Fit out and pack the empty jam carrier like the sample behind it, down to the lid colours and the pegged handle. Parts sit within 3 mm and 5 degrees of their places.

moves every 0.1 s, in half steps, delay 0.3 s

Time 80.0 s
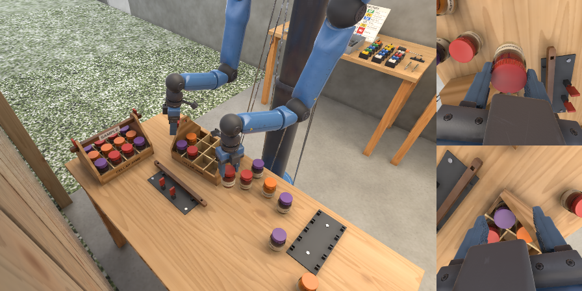C543 R443685481485599497482500598068e507646538 L504686418501600499410500456049e571643459

R513538593500500502500 L446496590502508502500
R521538583 L459502589502506502500
R524536570500498502500 L471504580502504502500
R522528551 L481506564
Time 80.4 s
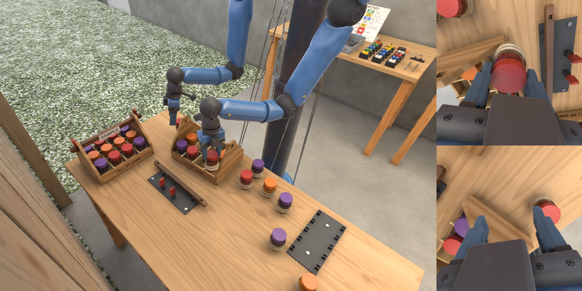C543 R441690503484599497483500599068e516647547 L487682435501600498409500459049e561640461

R515520531 L489506541502502502500
R508512517 L495502522
L497500507
R502502500
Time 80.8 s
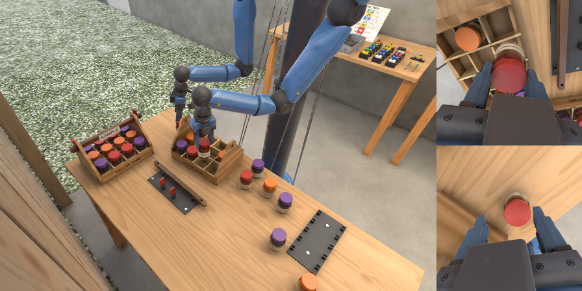C543 R445698519483599496482501598068e528647552 L480683452501600499407500462049e557639466

hold
hold
hold
L500516500
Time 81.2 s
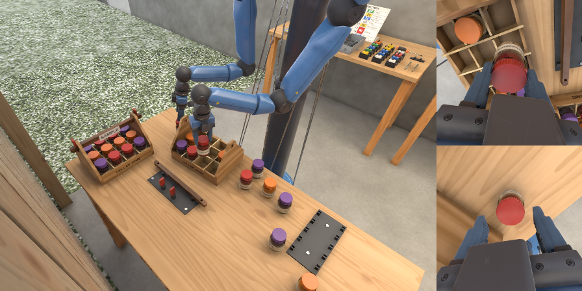C543 R446699521483599497482500598068e530646553 L479683455500600500407500463049e557639467

L500536500
L500556500
R500506500 L500566498
R500520502 L500570500
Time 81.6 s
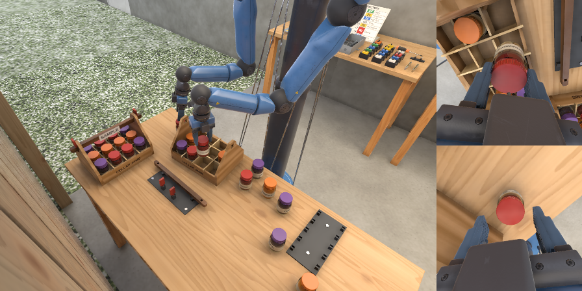C543 R447699521483599497482500598068e530646553 L479684455500600500407500463049e557639467

R500534502500498502500 L502566500
R500544502 L502552502
R500546502500500500491 L500536502
R500536500 L500524500
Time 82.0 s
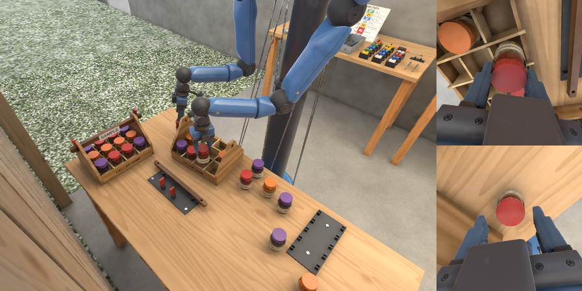C543 R446701521483599497482500598068e530646553 L479698455500600500407500463049e558640467

R500522500 L500518500
L500510500
hold
R502502500
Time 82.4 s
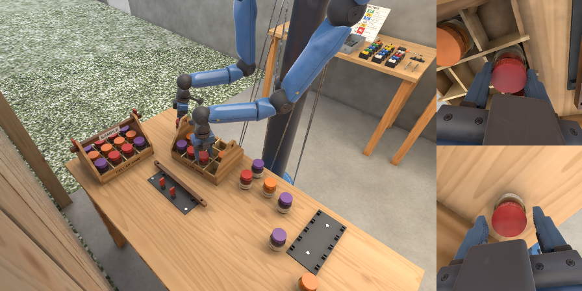C543 R446709521483599497481500598068e530646553 L479707455500600500407500463049e558640467

R502502500500500500479 L500502500498500500510
L500502500498500500507
hold
hold
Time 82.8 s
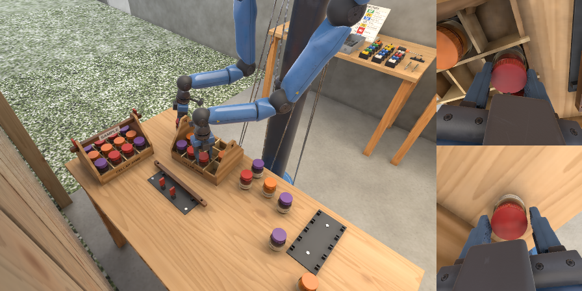C543 R446710521483598497481500598059e530646553 L479708455500600500407500463049e558639467

hold
hold
R500500500 L502500500
R500486500 L502486500
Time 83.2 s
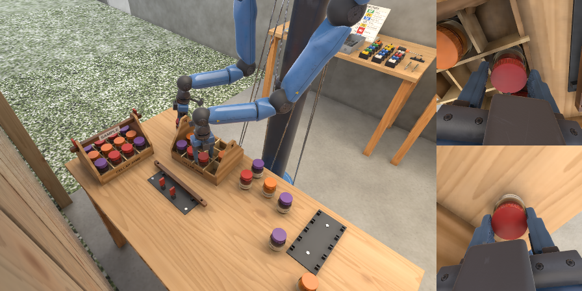C543 R446711521483598497481500598049e530646553 L479708455500600499407500463059e558639467

R502470502 L500470500
R517452502500502500500 L502460498502500500500
R535438502500504500500 L508456490502502500500
R552430503500504500500 L519454467502504502500
R562426502500506500500 L531456446505506503511
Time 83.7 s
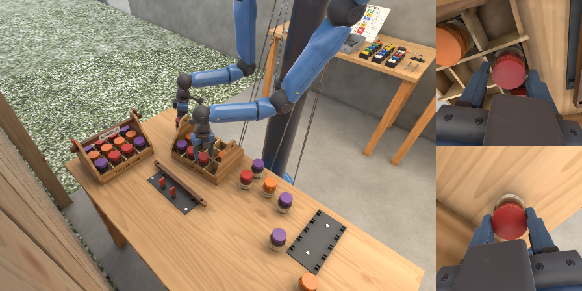C543 R447707521483598497481500598049e531646553 L479705455500600499407500463056e558640467

R567428497 L542460433507508503500
R568436493502504498500 L552466429507508503500
R564450484501502496500 L563474433507508503500
R557466471 L572486439506506501500
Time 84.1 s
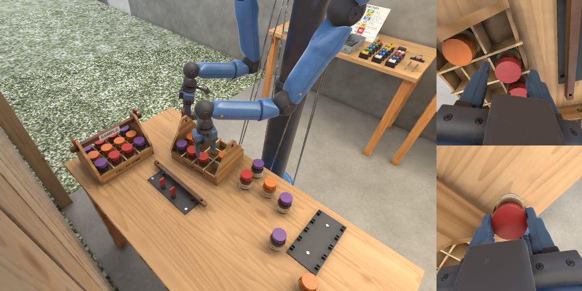C543 R457692522483598497485500599049e538644558 L483694448499600502406499465056e562641465

R551484454500500498500 L581498451506504501500
R549498436 L590508463506504501500
R548508422 L595516475504504501500
R545514416498500500500 L596522479504504499500
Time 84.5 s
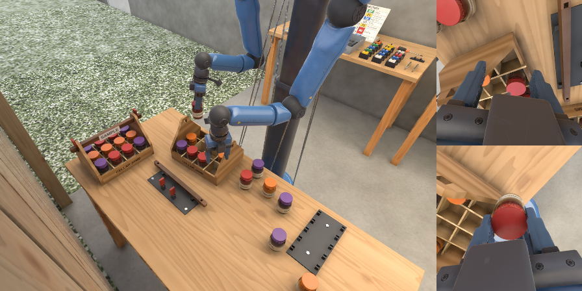C543 R471680518484599498486499599049e541642566 L497688433497600508404499471067e570643461

R536516422498502502500 L597526482504504499500
R529514436 L597526482504506501500
R521510454 L597526482504506501500
R512508473498500500500 L595526483502506500500
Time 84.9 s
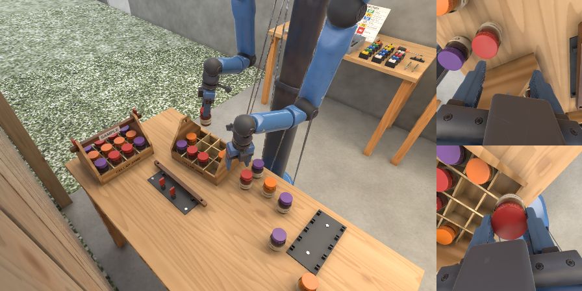C543 R481681502484599498487499599049e530644570 L517691427496599512403500474067e584647465

R506504488 L583524486502506500500
L567520489502506500500
L545514492502504498500
L527510494
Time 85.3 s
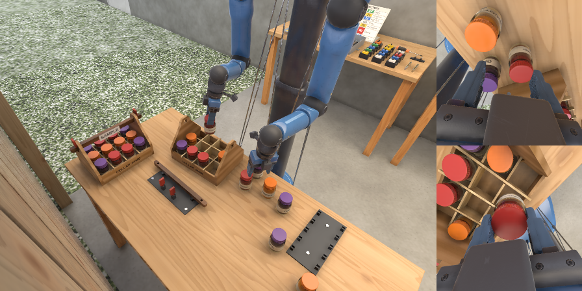C543 R486683492483599498488500599049e524645565 L539696422496599516402499478067e595647473

L514506497500502498500
hold
L500502500500500500500
hold
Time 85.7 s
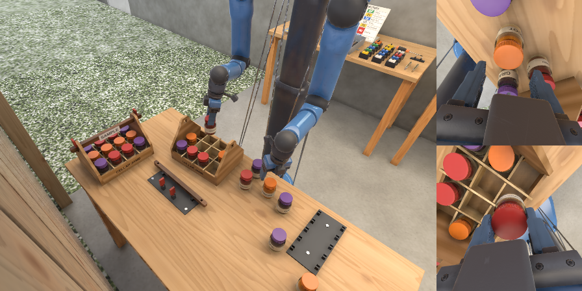C543 R486683491483599498488500599049e524645565 L550699421496598517402500481067e597647476

R500502500
R502516500
R502534502
R500554502
R500568500 L500504500
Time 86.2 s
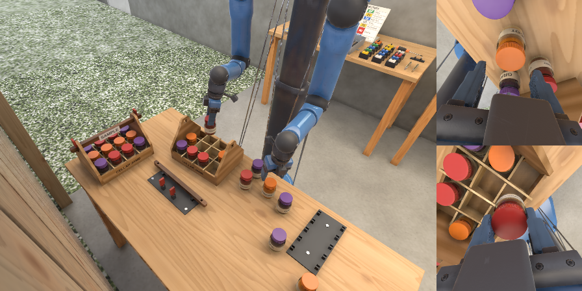C543 R486683491483599498488500599049e524645565 L550699421497598517402500482067e597647477

R500570500 L500518500
R500564502 L500536498
R502550500 L500544498
R502536500 L500544500500500500491
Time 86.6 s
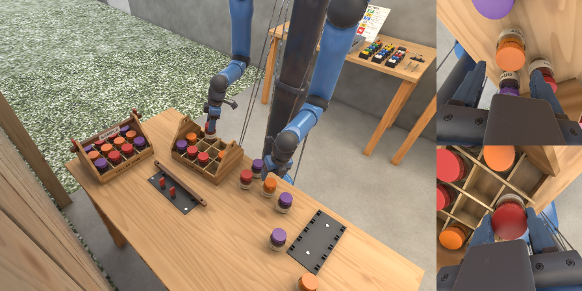C543 R486695491483599498488500599049e525645567 L550699420497598517402500482067e597647477

R500524500 L500534500
R500518502 L500522500
R500510500 L500512500
hold
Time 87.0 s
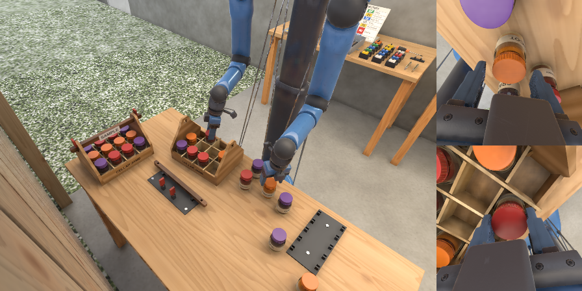C543 R486706491483599498488500599049e525645567 L550708420497598517402500482067e597647476

R500502500
R500502500500500500510 L500502500500500500480
R500502500500500500508
hold
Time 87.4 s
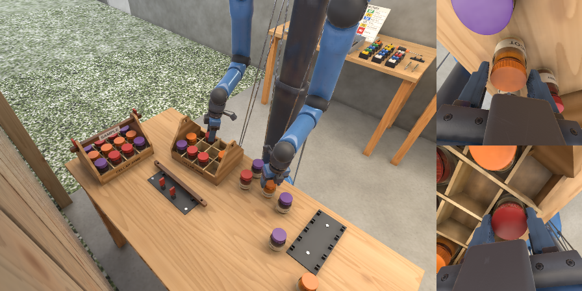C543 R486709491483599498488500599049e525645567 L550711420497598517402500482058e597647476

hold
hold
hold
R500500500
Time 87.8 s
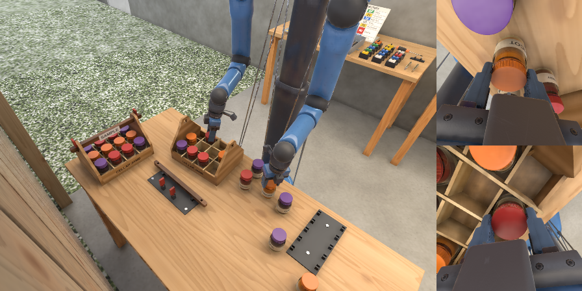C543 R486709491483599498488500599049e525645567 L550710420497598517402500482049e597647476

R500486500
R502468500
R505456497500496502500
R509454496501488504500
R518462490499478506500
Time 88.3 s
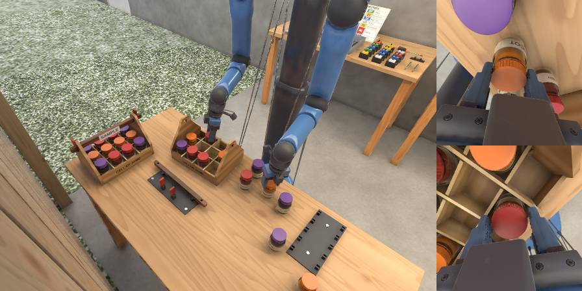C543 R486707491483599498488500599057e525645567 L550710420497598517402500482049e597647476

R526472486499470506500
R529476485497466507500
R531478483497464507511
R531480481497464507500
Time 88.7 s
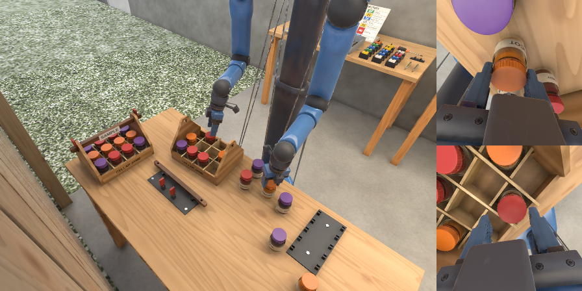C543 R489697490480598496479500598057e524645569 L550710420497598517402500482049e597647476

R531482481495466507500
R533484480495466507500
R533484482495466507500
R533484480495466505500
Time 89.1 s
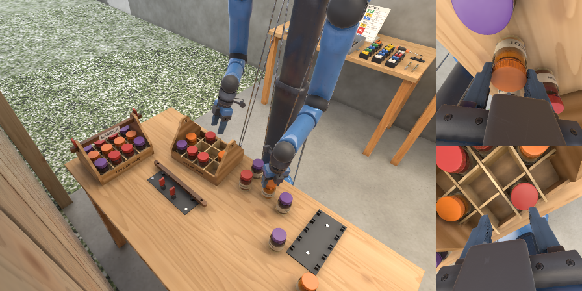C543 R496692486477597488453499588061e521644572 L550710420497598517402500482049e597647476

R534486478495466505500
R538490477493464506500
R538490477493464504500
R538492477493466504500
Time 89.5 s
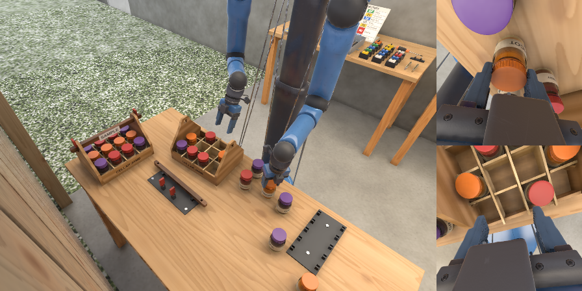C543 R503687482476595479432499573068e517644574 L550710420497598517402500482049e597647476

R539496475493466504500
R541498472493466504500
R541500470492466502500
R541504470490466502500
